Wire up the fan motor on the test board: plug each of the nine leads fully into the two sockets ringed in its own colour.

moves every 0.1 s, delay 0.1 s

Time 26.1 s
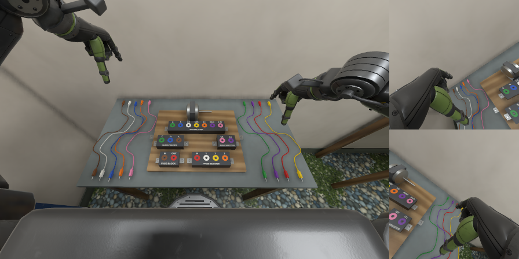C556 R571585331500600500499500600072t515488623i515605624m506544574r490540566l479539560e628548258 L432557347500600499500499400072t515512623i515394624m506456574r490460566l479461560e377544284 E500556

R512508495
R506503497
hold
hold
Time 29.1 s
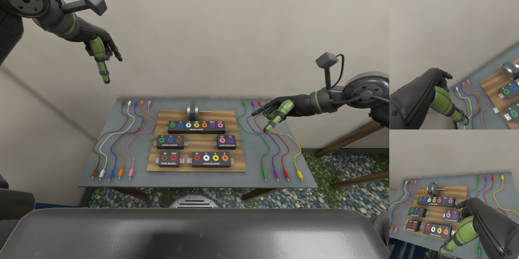C556 R549583319425560472506548587072t515488623i515605624m506544574r490540566l479539560e630548248 L432557347500600499500499400072t515512623i515394624m506456574r490460566l479461560e377544284 E500556

R486473504480515529500
R490471508479516529500
R495470512478517530500
R500469517476518531500
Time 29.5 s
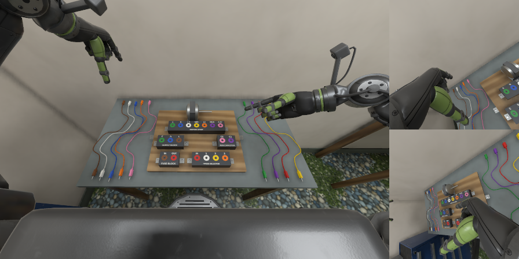C556 R542570321403514481497573568072t515488623i515605624m506544574r490540566l479539560e630548247 L432557347500600499500499400072t515512623i515394624m506456574r490460566l479461560e377544284 E500556

R506470520475519531500
R512471524474519531500
R519475528473519532500
R525480530472520532500
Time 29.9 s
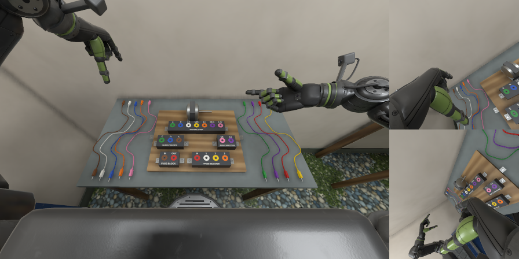C556 R544556331407466513474588540072t515488623i515605624m506544574r490540566l479539560e630548245 L432557347500600499500499400072t515512623i515394624m506456574r490460566l479461560e377544284 E500556

R531485531471520533500
R535491531471520533500
R538498531470520534500
R540505530469520534500
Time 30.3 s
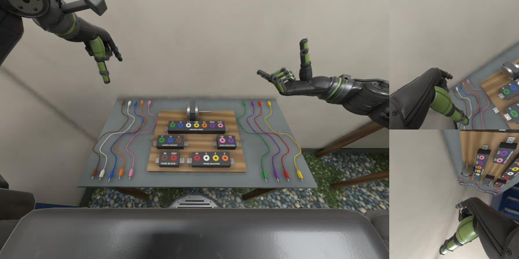C556 R559548347441444558440578515072t515488623i515605624m506544574r490540566l479539560e630548244 L432557347500600499500499400072t515512623i515394624m506456574r490460566l479461560e377544284 E500556

R536513526468520534500
R530522523466520535500
R522531519463520536500
R517537514460520536500
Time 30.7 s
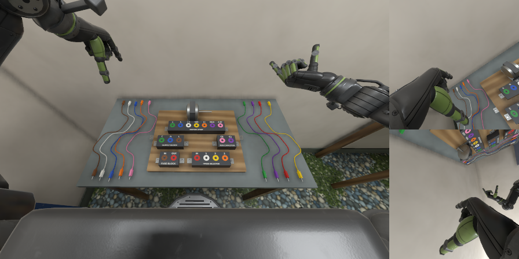C556 R577555361491465593410542507072t515488623i515605624m506544574r490540566l479539560e630549244 L432557347500600499500499400072t515512623i515394624m506456574r490460566l479461560e377544284 E500556

R514538507460520535500
R514534500462520534500
R514531494464520533500
R511526489467519531500
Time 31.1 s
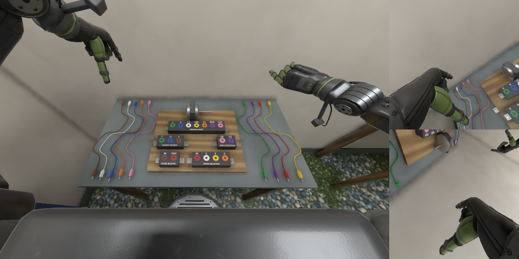C556 R585575366523529593403498525072t515488623i515605624m506544574r490540566l479539560e630550247 L432557347500600499500499400072t515512623i515394624m506456574r490460566l479461560e377544284 E500556

R507523485468517530500
R502519481470515528500
R497516479471514527500
R494513477472513526500
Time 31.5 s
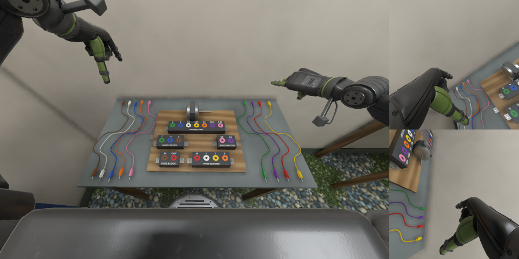C556 R588588359518578560420477555072t515488623i515605624m506544574r490540566l479539560e630550248 L432557347500600499500499400072t515512623i515394624m506456574r490460566l479461560e377544284 E500556

R491509476474511524500
R489506476476509522500
R489503477478508520500
R489500478479507519500
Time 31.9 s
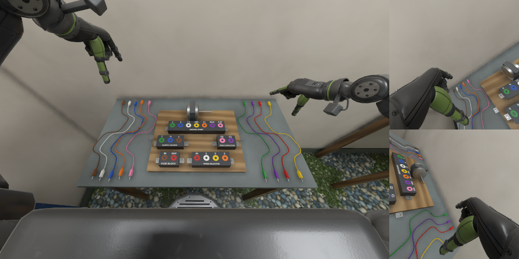C556 R584593347492597522440478577072t515488623i515605624m506544574r490540566l479539560e630550248 L432557347500600499500499400072t515512623i515394624m506456574r490460566l479461560e377544284 E500556

R488497480481506517500
R489494482483504515500
R490493484485503514500
R491492486487503512500
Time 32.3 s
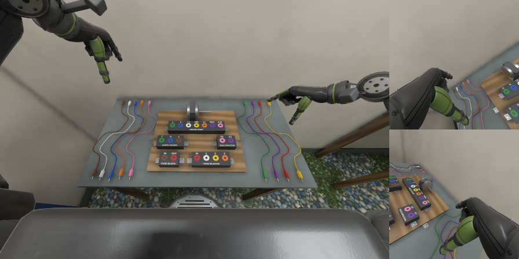C556 R578593337467594495452488587072t515488623i515605624m506544574r490540566l479539560e630549247 L432557347500600499500499400072t515512623i515394624m506456574r490460566l479461560e377544284 E500556

R492492488488503510500
R494492490491502509500
R495493492493501507500
R496495494494501505500
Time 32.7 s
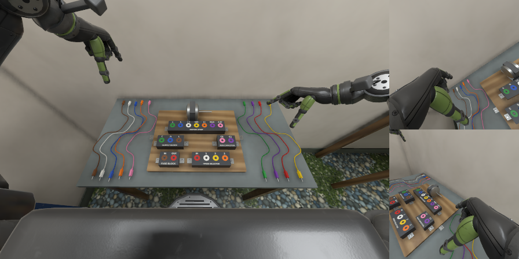C556 R575589331452585480457497590072t515488623i515605624m506544574r490540566l479539560e630549247 L432557347500600499500499400072t515512623i515394624m506456574r490460566l479461560e377544284 E500556

R497496496496500503500
R498497497498500502500
hold
hold
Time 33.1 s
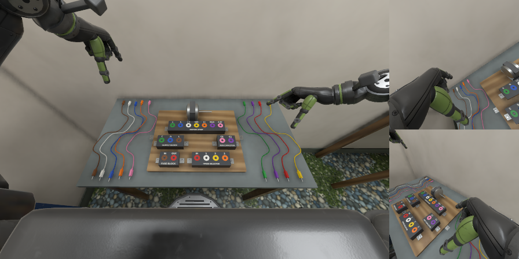C556 R573588330447581475458500591072t515488623i515605624m506544574r490540566l479539560e630549247 L432557347500600499500499400072t515512623i515394624m506456574r490460566l479461560e377544284 E500556

R498500500t500503501i500497501 L499499492500498501500t500497501i500503501
R496500501t500512501i500489501 L498499484500495502500t500488501i500511501
R495500501i500489501 L496499474500492504500i500511501
R494500502t500512500i500487497 L496499465499489506500t500488500i500513497e496489493
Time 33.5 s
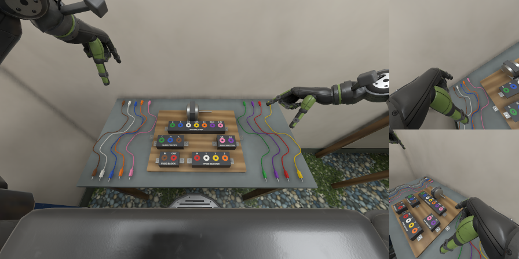C556 R573588330447581475458500591065t515492624i515601625m506544574r490540566l479539560e630549247 L432557344498600499504499400066t515508624i515399625m506456574r490460566l479461560e377543283 E500556

R494499502t500509496i500487489 L495501457498485507500t500491496i500513489e497479491
R495500502t500511489i500486483 L495504454497482508500t500489489i500514483e499474492
R494503502t501512483i501489486 L496512459495481509500t501488483i501511486e504472497
R493507503t501509486i501490493 L497521467494480510500t501491486i501510493e508466499
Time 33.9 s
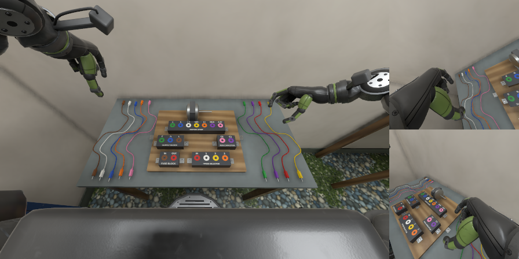C556 R570588331447581475458500591039t515508621i516581615m506544574r490540566l479539560e630550249 L430558327488599495525498403040t515492621i516419615m506456574r490460566l479461560e375536279 E500556

R492508504t501512492i501490499 L499531476494479510500t501488492i501510499e513466505
R492508504t501510497i501495500 L499539482494479509500t501490497i501505500e518475513
R492507504t501510499i501495500 L500547484493479508500t501490499i501505500e523481520
R492508504t499500499i500497498r500500499 L499552484493480507500t499500499i500503498r500500499l500500499e526482522
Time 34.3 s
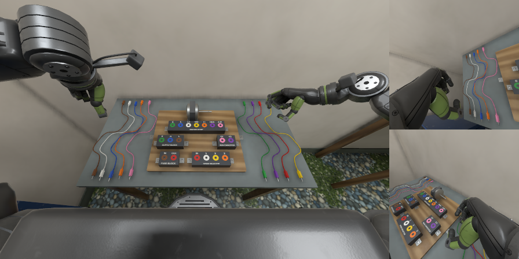C556 R567592333447581475458500591020t517522607i517569608m506544574r490540566l479539560e629552252 L429571315477596482554497416020t517478607i517431608m506456574r490460566l479461560e380523282 E500556

R493509503t500506497i502489495m500500498r500500497l500501498 L498555480493481506500t500494497i502511495m500500498r500500497l500500498e528485523
R494509502t500501500i500498500m501500500r499500500l500501500 L497554477492482505500t500499500i500502500m500500501r499500500l500499500e525500525
R494510502m500500501r500500501l500500501 L495554474492482505500m500500501r500500501l500500501e520518526
R493510502t500500501i499500502m500500501r500500501l500500501e499500506 L495554474492482505500t500500501i499500502m500500501r500500501l500500501
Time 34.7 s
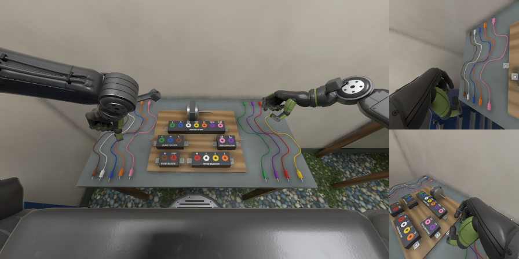C556 R564596335446581475458500591010t517528605i518562605m506543573r490540565l479539558e628554255 L429594306476590464576495435010t517472605i518438605m506456573r490460565l479461559e391518292 E500556

R493510502t501510497i502490496m500500498r500500498l501500498e499499505 L495554476492482504500t501491497i502510496m500500497r500500498l500500498
R494509503t500501500i500501500m500500501r500499500l501500500e498504506 L496552479492483503500t500499500i500499500m500500501r500501500l501500500
R495508501m500500501r500500501 L497550483493485502500t500501501m500500501r500500501l500500501e505542512
R497505500l500500501 L498545488494487501500l500500501e503541507
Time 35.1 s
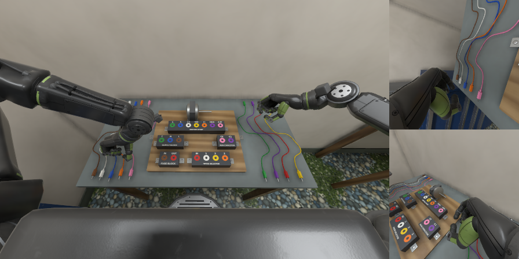C556 R562601336447581475458500591003t518533604i519559605m506543573r490540565l479539558e628554257 L427618295482583447591494459004t518468604i519441605m506457573r490460565l479461559e397533302 E500556

R498504499t500498501 L498537491496490501500
R498505499 L499529494497493500500
R498505500 L499518497
R498504500 L499509499
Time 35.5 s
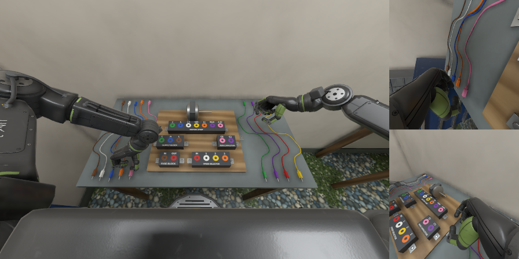C556 R561604337447581475458500591011t517528606i518565607m506543574r490540566l479539559e627555258 L427635290489578439596493474011t517472606i518435607m506457574r490460566l479461560e399548304 E500556

L499503500500500500500
hold
hold
hold
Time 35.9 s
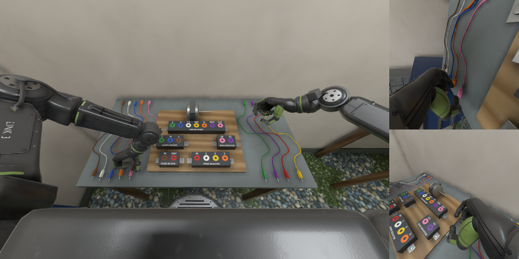C556 R561606337447581475458500591011t517528606i518565607m506543574r490540566l479539559e627556258 L427637290490578438597493475011t517472606i518435607m506457574r490460566l479461560e399550304 E500556

hold
L499499499
hold
L499499498
hold
L499499499
hold
L500500499500498500500
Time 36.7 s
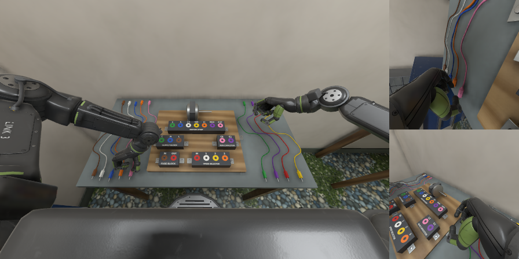C556 R561606337447581475458500591011t517528606i518565607m506543574r490540566l479539559e627556258 L427637290490578438597493475011t517472606i518435607m506457574r490460566l479461560e399549304 E500556

L501502498500496500500
L502503497500495500500
L502503497500494500500
L501504498
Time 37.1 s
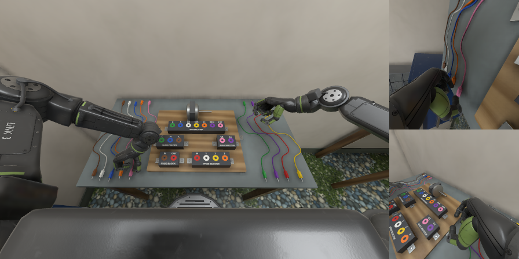C556 R561606337447581475458500591011t517528606i518565607m506543574r490540566l479539559e627556258 L428638290493578438598493481011t517472606i518435607m506457574r490460566l479461560e399550304 E500556

L500505499
L500505499
L499505499
L499505499
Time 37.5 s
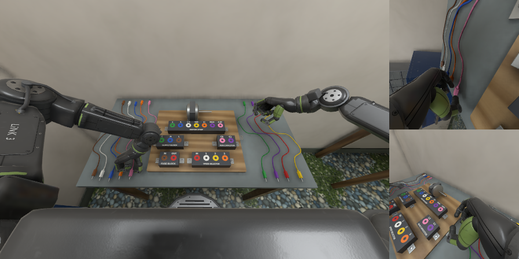C556 R561606337447581475458500591011t517528606i518565607m506543574r490540566l479539559e627556258 L428641289494578437598493483011t517472606i518435607m506457574r490460566l479461560e399552304 E500556

L499505499
L499505499
L499505499
hold
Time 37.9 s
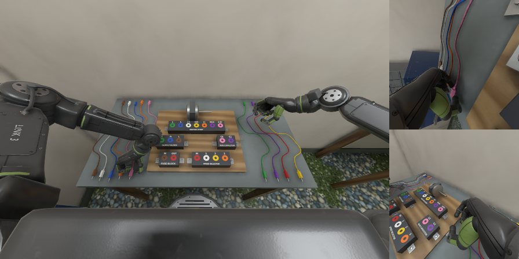C556 R561606337447581475458500591011t517528606i518565607m506543574r490540566l479539559e627556258 L428643289494578437598493483011t517472606i518435607m506457574r490460566l479461560e400554304 E500556

L499499499
L500499500i500499501
hold
hold
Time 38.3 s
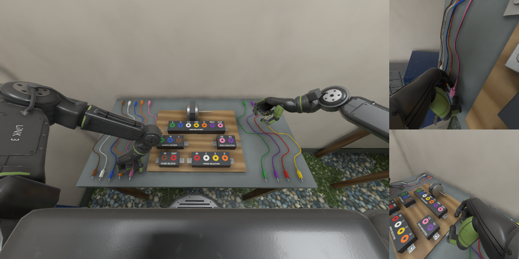C556 R561606337447581475458500591011t517528606i518565607m506543574r490540566l479539559e627556258 L428643290494578437598493483011t517472606i518434607m506457574r490460566l479461560e400554305 E500556

Li500500501
hold
Lt500495500i500504501
Li500505500
L499501498i500505500
Li501505500
Lt500499500i500505500
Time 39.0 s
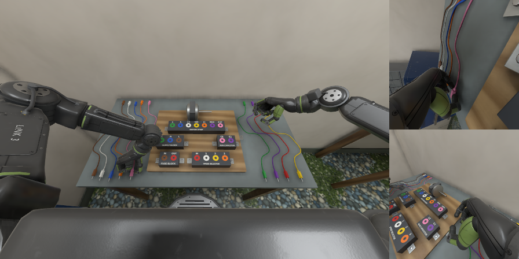C556 R561606337447581475458500591011t517528606i518565607m506543574r490540566l479539559e627556258 L428643290494578438598494483005t517467606i518438608m506457574r490460566l479461560e400554305 E500556

Lt500499500i500505500
Lt501494496i501507496m500500499r500500498l500500499
Lt502484490i503515490m500500497r500500497l501500497
Lt504476483i505521483r500500497
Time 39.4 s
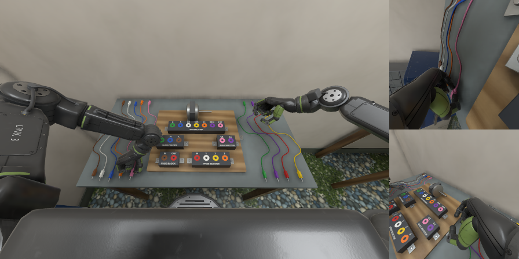C556 R561606337447581475458500591011t517528606i518565607m506543574r490540566l479539559e627556258 L428643290494578438598494483003t517467607i518441608m506457574r490460566l478461559e400554305 E500556

Lt503478486i504519487m500500497r500500497l501499497
Lt504476485i504521486m500500497r500500497l501500497
Lt504475483i505522485m500500497r500500497l500500498
Lm500500497r500500497l500500498
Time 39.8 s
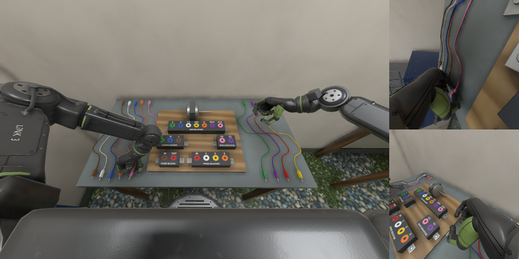C556 R561606337447581475458500591011t517528606i518565607m506543574r490540566l479539559e627556258 L428643289494578438598494483001t518465606i519442607m506457570r490460562l479460556e400554305 E500556

Lt504475482m500500497r500500497l500500498
L499499498
L499495498m500500497r500499498l500499498
L500487500502500499500t503476483i505522485m500500497
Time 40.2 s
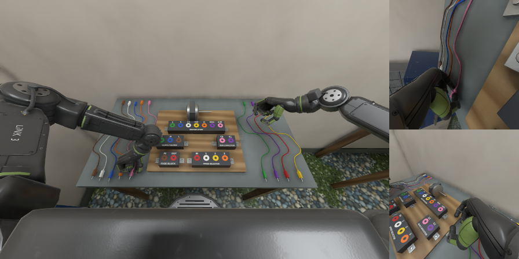C556 R561606337447581475458500591011t517528606i518565607m506543574r490540566l479539559e627556258 L428643289494578437598493483001t518465607i518442607m506456566r490460559l479460553e400554305 E500556

L501479502504501499500t501480486i504518489r500499498l500499498
L502468504507502499500t501484489i503514492m500500497r500499497l500499498
L503458506511503498500t500488492i502510494m500499498
L505451511515505497500r499499499l500499499
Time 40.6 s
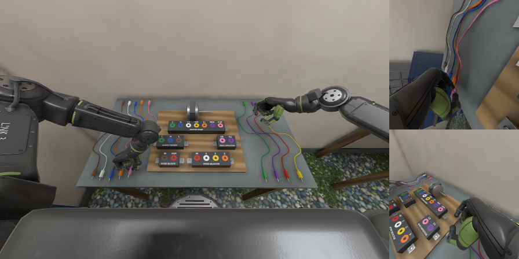C556 R561606337447581475458500591011t517528606i518565607m506543574r490540566l479539559e627556258 L429634291495582442598493481001t519465607i518443608m506456563r491459556l478459551e397548303 E500556

L507448517518506497500t500485490i502513492m500499500r499498500l500499500e493462490
L513453522519506496500t501483489i503515491e499465493
L521461525519506495500t502481487i502517489e506472498
L530474529520507494500t504479486i500519487
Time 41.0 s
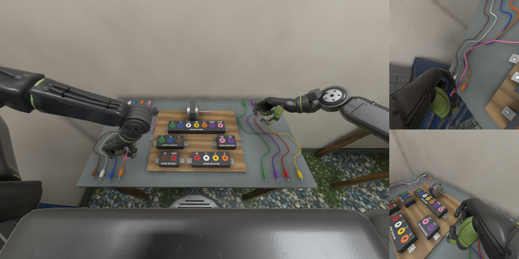C556 R561606337447581475458500591011t517528606i518565607m506543574r490540566l479539559e627556259 L433613299495594466596495471001t517465606i523443608m506455562r490457555l478458550e394532299 E500556

L539484532521507493500t504477484i503521484
L546492532520507493500t505475482i505523482
L551497532519507492500t504477484i505521484
L554500531519507491500t504475481i505522482e541501519
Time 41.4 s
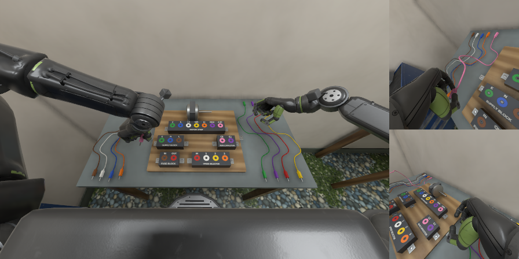C556 R561606337447581475458500591011t517528606i518565607m506543574r490540566l479539559e627556259 L450606314502600496592496460002t517465606i519442608m506455562r490457555l478458550e403527304 E500556

L554500530519507491500e541502517
L554500529518507491500e535514516
L555500528518507490500e530532515
L556500526518507489500e528541513
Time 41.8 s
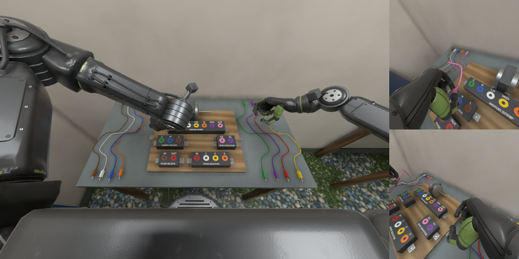C556 R561606337446581475458500591011t517528606i518565607m506543574r490540566l479539559e627556258 L474606329516596523586498450001t518465607i519442608m506455562r490457555l478458550e421530312 E500556

L557500523517507489500e529539510
L557501520517507489500e533537507
Re500501500 L557503517517507488500e533539503
L554508513517507488500e529543499
